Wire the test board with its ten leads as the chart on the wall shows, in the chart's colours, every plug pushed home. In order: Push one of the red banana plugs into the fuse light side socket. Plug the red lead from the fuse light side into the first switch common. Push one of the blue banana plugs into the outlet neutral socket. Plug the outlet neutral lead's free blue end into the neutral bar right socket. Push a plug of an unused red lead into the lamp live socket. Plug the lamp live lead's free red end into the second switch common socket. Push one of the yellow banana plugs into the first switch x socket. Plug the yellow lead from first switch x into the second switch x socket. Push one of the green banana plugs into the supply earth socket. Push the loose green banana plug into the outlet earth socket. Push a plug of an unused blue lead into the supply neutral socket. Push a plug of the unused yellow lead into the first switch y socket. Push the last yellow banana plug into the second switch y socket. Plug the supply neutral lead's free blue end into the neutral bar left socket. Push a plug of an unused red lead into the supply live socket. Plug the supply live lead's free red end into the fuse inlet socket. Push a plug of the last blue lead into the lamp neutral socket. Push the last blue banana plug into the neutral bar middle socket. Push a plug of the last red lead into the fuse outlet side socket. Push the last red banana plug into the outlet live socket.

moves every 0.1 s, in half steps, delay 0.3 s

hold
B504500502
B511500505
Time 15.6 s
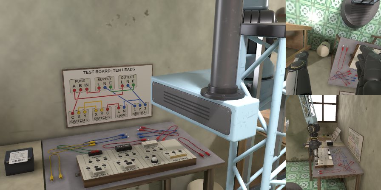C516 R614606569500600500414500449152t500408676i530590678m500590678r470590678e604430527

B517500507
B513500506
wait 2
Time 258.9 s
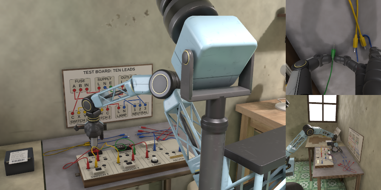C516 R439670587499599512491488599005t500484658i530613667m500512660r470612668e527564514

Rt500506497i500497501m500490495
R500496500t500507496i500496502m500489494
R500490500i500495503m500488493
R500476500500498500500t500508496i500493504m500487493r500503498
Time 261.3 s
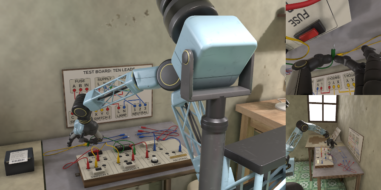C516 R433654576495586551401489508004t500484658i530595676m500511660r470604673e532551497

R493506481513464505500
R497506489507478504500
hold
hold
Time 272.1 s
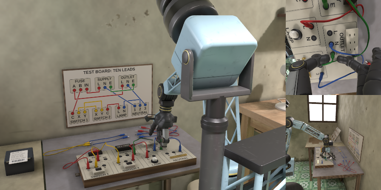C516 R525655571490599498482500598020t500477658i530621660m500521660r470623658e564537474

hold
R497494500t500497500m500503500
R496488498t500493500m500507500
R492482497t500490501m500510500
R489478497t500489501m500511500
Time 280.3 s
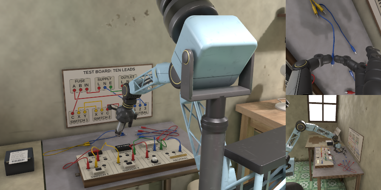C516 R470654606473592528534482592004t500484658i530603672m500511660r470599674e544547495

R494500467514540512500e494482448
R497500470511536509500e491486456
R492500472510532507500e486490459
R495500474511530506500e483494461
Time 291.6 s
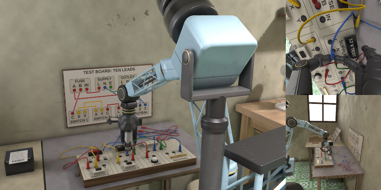C516 R484653556498600497499503600004t500484659i530595676m500512661r470595676e550538473

R500510500
R500514500
R500514500
R500514500
R500518500
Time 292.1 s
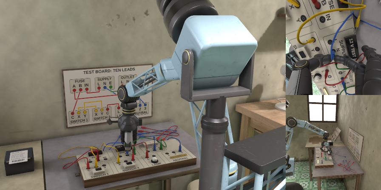C516 R484654556498600497499503600004t500484659i530595676m500512661r470595676e549538474

R500518500
R501518499
hold
R500510500
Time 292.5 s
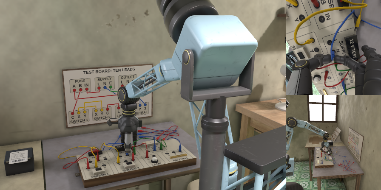C516 R484655556497600497499503600004t500484659i530595676m500512661r470595676e549538474

hold
hold
R500504500
R500500500m500475484
R500498500t500511493i500507497m500483489r500507497
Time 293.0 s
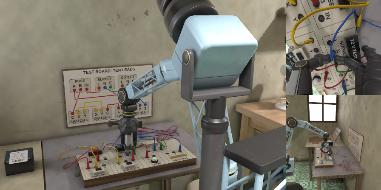C516 R484656556497600497499503600004t500484659i530595676m500511661r470595676e549538474

Rt500501497i500520489m500497496r500517491
Rt500494499i500522486m500508499r500522487
Rt500493499i500521485m500510499r500517489
Rt500493500i500513490m500510501r500515489
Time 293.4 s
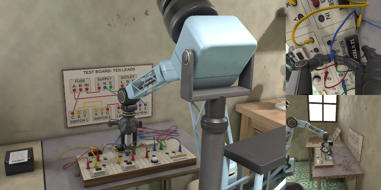C516 R484656556498600497499503600004t500484659i530597675m500511661r470596675e549538474

Rt500497500m500504501
hold
hold
hold
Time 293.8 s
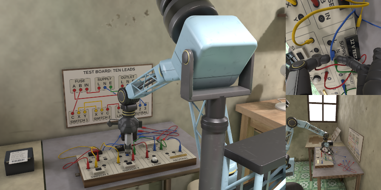C516 R484655556498600497499503600018t500478658i530623659m500520660r470619661e549538474

R503496500t500497500m500502500
R506490500t500494500m500506500
R508482500t500491500m500509500
R511478500t500489501m500511500
R514474500t500488505m500511504
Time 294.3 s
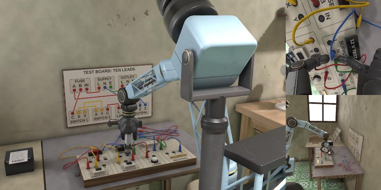C516 R485655556498600497499503600022t500476657i530625657m500522660r470625657e549538474

R516472502t500489508m500511508
R517468500t500492507m500508508
R518466499t500498503m500498496
R517462500499498499500t500508494m500492493
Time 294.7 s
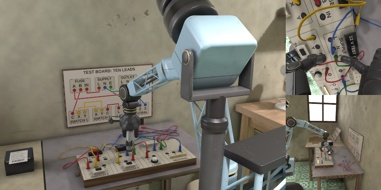C516 R487651556497600497499503600048t500464660i530625657m500535663r470625657e551537471

R510458504499494499500t500512492m500489493
R487458515500478500500t500512493m500490497
R465462525500460500500t500506496m500491499
R448476533501442499500m500495500
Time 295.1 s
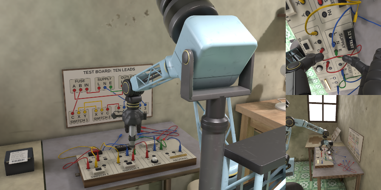C516 R490643556498600496499503600047t500463663i530625657m500533662r470625657e553536468

R441490537503430500500t500501500m500495500
R441496537504424502500t500504501
R445500535504424502500t500505501e480518552
R448500533504426502500
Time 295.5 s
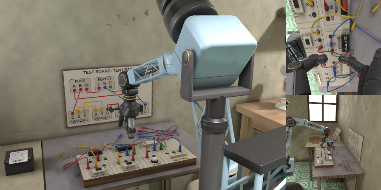C516 R485637560499600497475503597029t500472657i530625657m500524660r470625657e551538472

R450500531503426503500t500500499m500497499r500499501
R447500531503424503500t500503498i500497503m500491496r500495505
R448500533503424503500t500501500i500499500m500500501r500501500
R448502533503424503500t500502500i500499500m500498500r500499500
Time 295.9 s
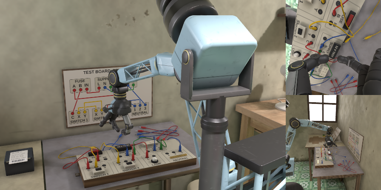C516 R474636567500600498429501571022t500476658i530625657m500521660r470625657e547541483

R447502531501426504500t500500501i500502498m500504502r500502498
R448500533501426504500t500500501m500503501r500502498
R448500533501426504500
R450500531501424504500r500505496
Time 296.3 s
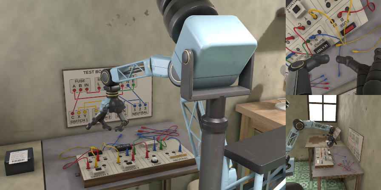C516 R463637574499600499403499525017t500477657i530623658m500518659r470623658e542546492

R450502531501424504500
R448504533501426504500r500502498
R447512534500428503500
R444532534500434503500
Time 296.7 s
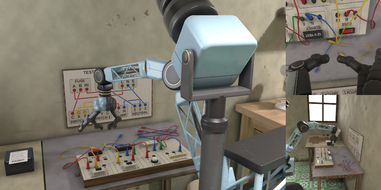C516 R452636581497600498406496466020t500477658i530625657m500520660r470624658e537555506

R443554535500440503500
R448570533499450501500
R455574529499460501500
R473574518500476503500
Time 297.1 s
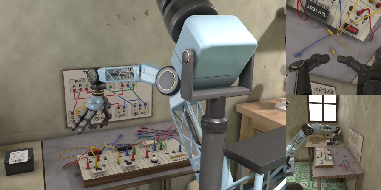C516 R441640588497600496433494426020t500477658i530625657m500520660r470625657e530566518

R486568508
R497558500501498501500
R500546500
R501526499
